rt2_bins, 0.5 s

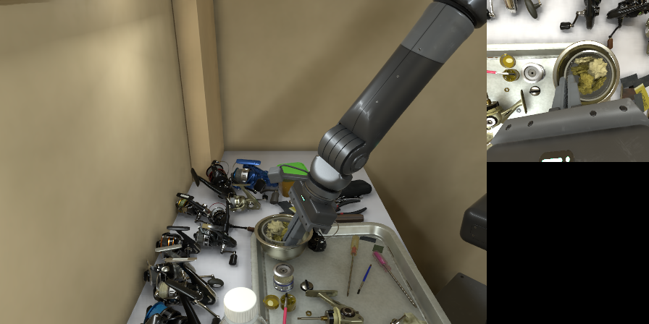R 318 581 819, 32 26 -91, 87 -46 18, 4. Camera -125 1036 1295, 71 -56 -43, -63 -78 -5

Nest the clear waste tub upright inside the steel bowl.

0 128 128 128 128 128 128 212
